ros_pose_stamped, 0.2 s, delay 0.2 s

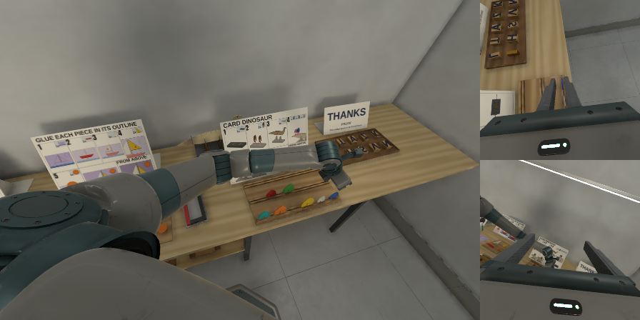R 397 -362 646, 50 86 -7, 85 -48 21, 128. L 678 -126 139, 39 -40 -83, -72 -69 0, 22. Base. Head 27 49. Camera 124 33 776, 58 30 -76, 46 -89 0
right_pose: {position: {x: 0.3966, y: -0.3616, z: 0.6458}, orientation: {x: -0.592, y: -0.429, z: -0.623, w: 0.276}}
right_gripper: {position: 0.1280}
left_pose: {position: {x: 0.6776, y: -0.1264, z: 0.1394}, orientation: {x: 0.881, y: -0.375, z: 0.267, w: 0.113}}
left_gripper: {position: 0.0216}
base: {forward: 0.0000, left: 0.0000, turn_left: 0.000}
head: {pan: 0.478, tilt: 0.862}

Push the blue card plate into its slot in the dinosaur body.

right_pose: {position: {x: 0.3963, y: -0.3616, z: 0.6459}, orientation: {x: -0.592, y: -0.430, z: -0.624, w: 0.275}}
left_pose: {position: {x: 0.6832, y: -0.1364, z: 0.1201}, orientation: {x: 0.879, y: -0.375, z: 0.269, w: 0.115}}
base: {forward: 0.0001, left: 0.0001, turn_left: 0.000}
